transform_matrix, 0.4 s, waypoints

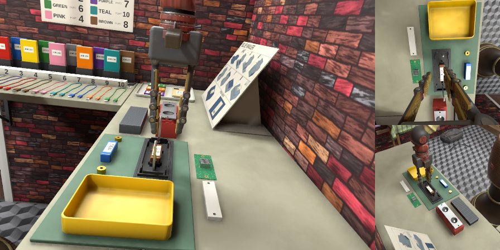R 704 128 105, 0 0 -100, -93 -36 0, 35. Camera 884 -328 286, -27 90 -35, 94 33 12
matrix: 0.360 -0.933 0.000 0.704 -0.933 -0.360 -0.005 0.128 0.004 0.001 -1.000 0.105; gripper: 0.035

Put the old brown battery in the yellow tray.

matrix: 0.361 -0.933 -0.002 0.681 -0.933 -0.360 -0.005 0.140 0.004 0.004 -1.000 0.071
